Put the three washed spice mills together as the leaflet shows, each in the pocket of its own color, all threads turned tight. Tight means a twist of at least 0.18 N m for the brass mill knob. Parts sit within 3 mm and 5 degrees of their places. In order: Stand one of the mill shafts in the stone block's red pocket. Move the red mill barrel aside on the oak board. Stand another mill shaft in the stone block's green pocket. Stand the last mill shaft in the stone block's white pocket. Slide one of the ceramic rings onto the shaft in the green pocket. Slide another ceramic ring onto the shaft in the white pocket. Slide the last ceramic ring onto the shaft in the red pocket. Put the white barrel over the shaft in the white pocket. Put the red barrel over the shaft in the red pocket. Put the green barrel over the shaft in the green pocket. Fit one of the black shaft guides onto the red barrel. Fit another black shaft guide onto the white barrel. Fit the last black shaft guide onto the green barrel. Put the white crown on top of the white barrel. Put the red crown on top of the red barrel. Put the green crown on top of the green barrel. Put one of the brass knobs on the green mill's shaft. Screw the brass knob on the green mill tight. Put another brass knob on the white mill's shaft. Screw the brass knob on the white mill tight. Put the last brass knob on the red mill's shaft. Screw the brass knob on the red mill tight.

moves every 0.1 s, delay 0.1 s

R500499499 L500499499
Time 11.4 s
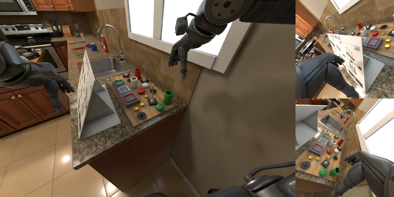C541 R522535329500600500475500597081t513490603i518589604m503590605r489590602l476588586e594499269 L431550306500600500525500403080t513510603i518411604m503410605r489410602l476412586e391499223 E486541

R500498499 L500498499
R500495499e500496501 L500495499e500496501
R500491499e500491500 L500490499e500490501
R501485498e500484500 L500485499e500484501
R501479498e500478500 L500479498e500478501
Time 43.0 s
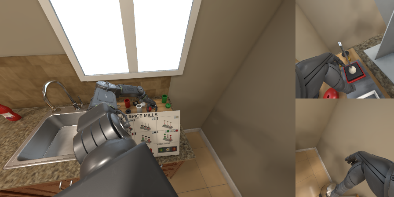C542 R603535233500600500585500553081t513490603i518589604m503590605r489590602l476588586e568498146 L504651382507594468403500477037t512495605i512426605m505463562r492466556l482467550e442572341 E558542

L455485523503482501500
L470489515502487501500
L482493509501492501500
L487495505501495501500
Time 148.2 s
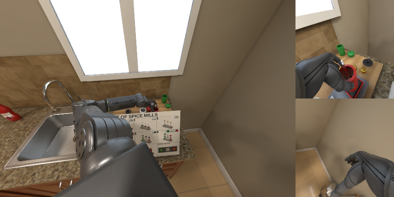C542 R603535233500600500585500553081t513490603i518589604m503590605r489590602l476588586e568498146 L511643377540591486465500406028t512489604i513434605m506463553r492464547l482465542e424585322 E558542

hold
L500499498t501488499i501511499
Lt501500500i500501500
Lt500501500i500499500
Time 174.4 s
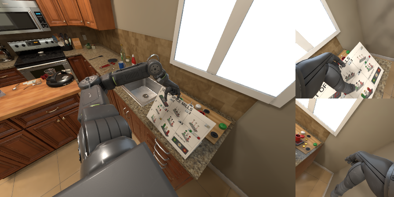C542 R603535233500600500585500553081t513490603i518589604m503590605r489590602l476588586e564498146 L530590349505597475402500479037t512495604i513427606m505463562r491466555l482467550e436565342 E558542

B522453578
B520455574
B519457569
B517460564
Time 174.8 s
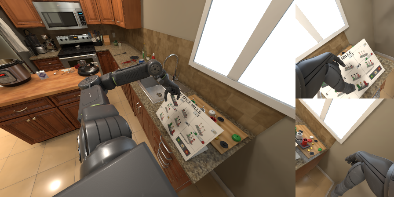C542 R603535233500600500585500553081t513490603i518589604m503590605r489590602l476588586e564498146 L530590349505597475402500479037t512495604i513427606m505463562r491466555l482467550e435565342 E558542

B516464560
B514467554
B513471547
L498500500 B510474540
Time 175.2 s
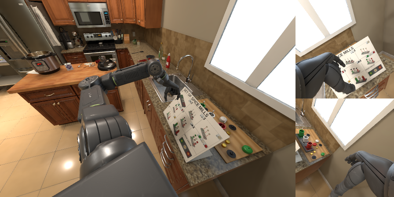C542 R603535233500600500585500553081t513490603i518589604m503590605r489590602l476588586e565498146 L530590349505597475402500479037t512495604i513427606m505463562r491466555l482467550e435565341 E558542

B509479534
B507483527
B505488520
B502492512
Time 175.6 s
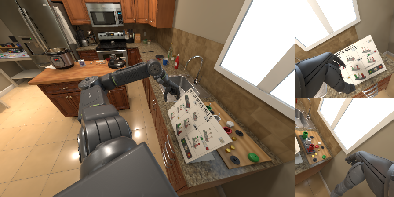C542 R603535233500600500585500553081t513490603i518589604m503590605r489590602l476588586e567498147 L530590349505597475402500479037t512495604i513427606m505463562r491466555l482467550e434565340 E558542

hold
hold
hold
hold
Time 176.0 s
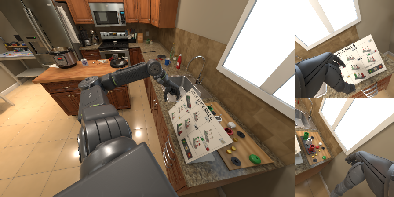C542 R603535233500600500585500553081t513490603i518589604m503590605r489590602l476588586e568498146 L530590349505597475402500479037t512495604i513427606m505463562r491466555l482467550e434565338 E558542

hold
hold
hold
hold
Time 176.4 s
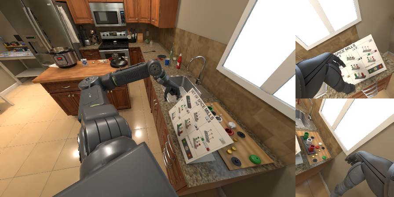C542 R603535233500600500585500553081t513490603i518589604m503590605r489590602l476588586e568498146 L530590349505597475402500479037t512495604i513427606m505463562r491466555l482467550e434565338 E558542

hold
hold
hold
hold
hold
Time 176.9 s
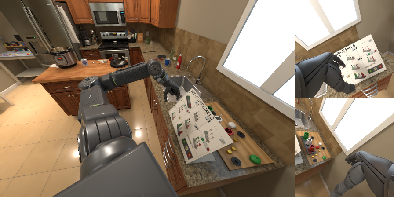C542 R603535233500600500585500553081t513490603i518589604m503590605r489590602l476588586e568498146 L530590349505597475402500479037t512495604i513427606m505463562r491466555l482467550e434565338 E558542

B500499503
B500496509
B499493516
B499491522
B499488529
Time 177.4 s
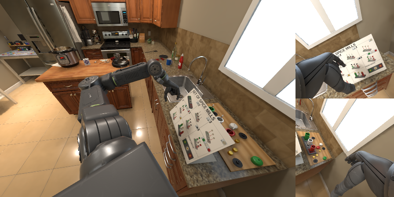C542 R603535233500600500585500553081t513490603i518589604m503590605r489590602l476588586e568498146 L530590349505597475402500479037t512495604i513427606m505463562r491466555l482467550e435565338 E558542

B499485535
B498483542
B498481547
B498478553
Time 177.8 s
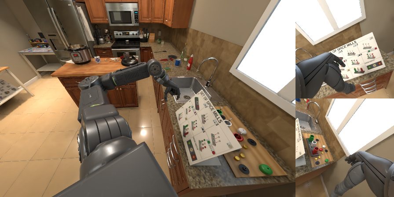C542 R603535233500600500585500553081t513490603i518589604m503590605r489590602l476588586e568498146 L530590349505597475402500479037t512495604i513427606m505463562r491466555l482467550e434565338 E558542

B498476558
B498474564
B498472568
B499470572
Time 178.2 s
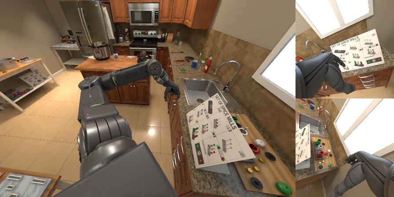C542 R603535233500600500585500553081t513490603i518589604m503590605r489590602l476588586e568498146 L530590349505597475402500479037t512495604i513427606m505463562r491466555l482467550e435565338 E558542

B499468576
B498467580
B498466583
B498465585
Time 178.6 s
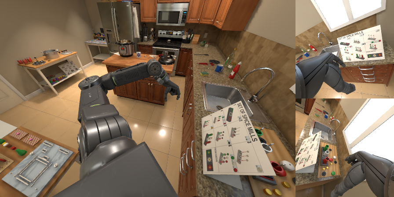C542 R603535233500600500585500553081t513490603i518589604m503590605r489590602l476588586e568498146 L530590349505597475402500479037t512495604i513427606m505463562r491466555l482467550e434565338 E558542

B499464587
B498463589
B498463590
B498463590
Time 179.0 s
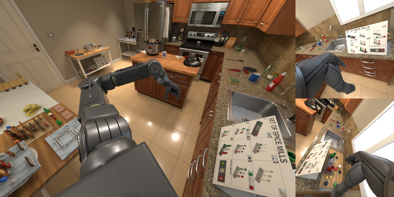C542 R603535233500600500585500553081t513490603i518589604m503590605r489590602l476588586e569498146 L530590349505597475402500479037t512495604i513427606m505463562r491466555l482467550e435565338 E558542

B499463590
B499462589
B498463589
B498464587
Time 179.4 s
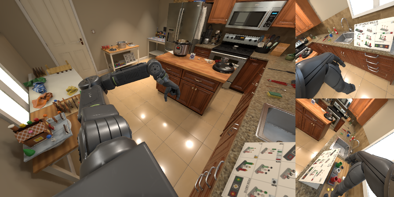C542 R603535233500600500585500553081t513490603i518589604m503590605r489590602l476588586e569498146 L530590349505597475402500479037t512495604i513427606m505463562r491466555l482467550e435565338 E558542

B498465585
B499466583
B499467580
B498468576
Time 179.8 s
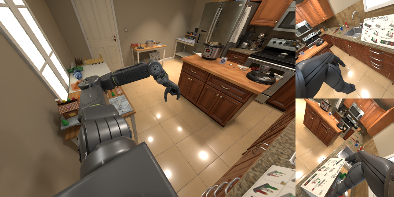C542 R603535233500600500585500553081t513490603i518589604m503590605r489590602l476588586e568498147 L530590349505597475402500479037t512495604i513427606m505463562r491466555l482467550e435565339 E558542

B498470572
B498472568
B499474564
B498476559
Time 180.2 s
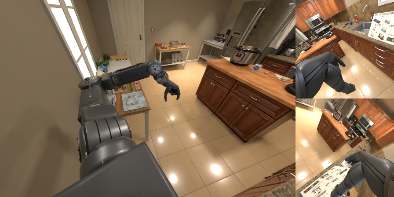C542 R603535233500600500585500553081t513490603i518589604m503590605r489590602l476588586e568498147 L530590349505597475402500479037t512495604i513427606m505463562r491466555l482467550e434565339 E558542

B498478553
B498480547
B499483542
B499485536
